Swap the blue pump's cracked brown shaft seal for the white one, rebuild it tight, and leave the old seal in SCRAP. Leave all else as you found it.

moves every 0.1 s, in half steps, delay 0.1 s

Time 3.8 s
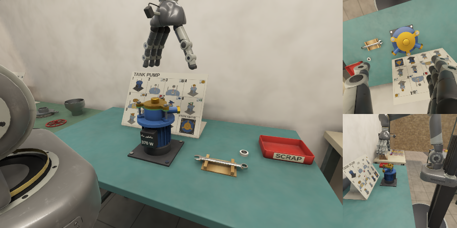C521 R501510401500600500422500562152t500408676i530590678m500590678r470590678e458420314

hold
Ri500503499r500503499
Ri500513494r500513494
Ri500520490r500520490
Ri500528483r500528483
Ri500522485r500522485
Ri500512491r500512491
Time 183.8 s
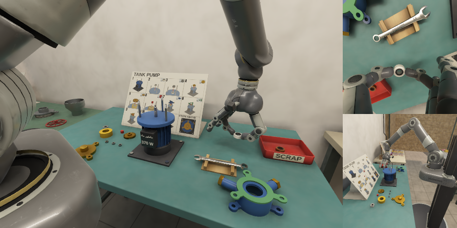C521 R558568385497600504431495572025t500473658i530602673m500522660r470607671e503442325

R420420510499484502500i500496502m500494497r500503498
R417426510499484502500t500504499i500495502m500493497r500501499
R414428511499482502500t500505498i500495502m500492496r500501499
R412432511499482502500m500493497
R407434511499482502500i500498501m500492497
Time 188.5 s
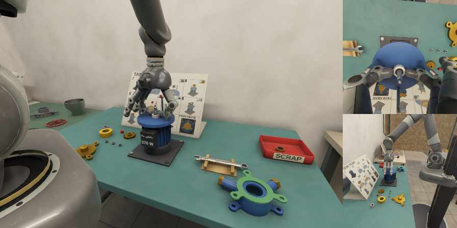C521 R487557393495600497407496536026t500473658i530606670m500523660r470608671e472425322

R500502500t500496500m500503500
Rt500496500i500499500m500504500
Rt500496500r500506496
hold
Rt500497501
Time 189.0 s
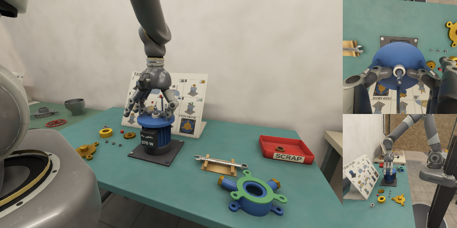C521 R487557394495600497407497536034t500469657i530606671m500527660r470607671e472425322

hold
hold
hold
R500470500
R499438502
R488420506t500501500i500508495m500501500r500508494
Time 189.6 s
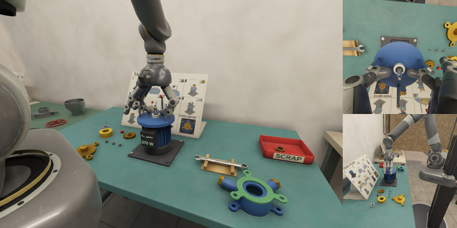C521 R487550394495600497407497536036t500467658i530606670m500527660r470609669e469423318

R473424518t500502500i500513491r500511492
R446458538i500513490
R422496555500498500500t500502500i500510492r500509492
R413518561502496501500i500507495r500506494
R413526558r500505496
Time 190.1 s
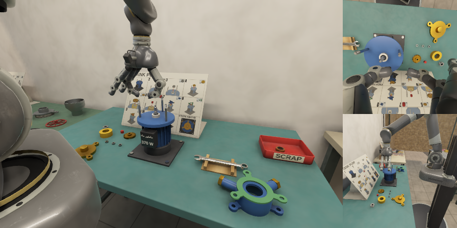C521 R473541403495600498407496535035t500469658i530621660m500528660r470621660e465422319

R415530555502498501500
R415534555502496501500
R415536558504496501500
R418540557504496501500i500500499
R419544553504496501500
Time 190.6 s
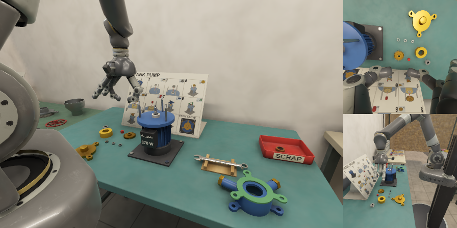C521 R450550419495600498406496533035t500470658i530624658m500528660r470625657e466429335

R422546553i500501499
R422550553504496501500
R424554552
R428560550504498501500
R433566546504496501500
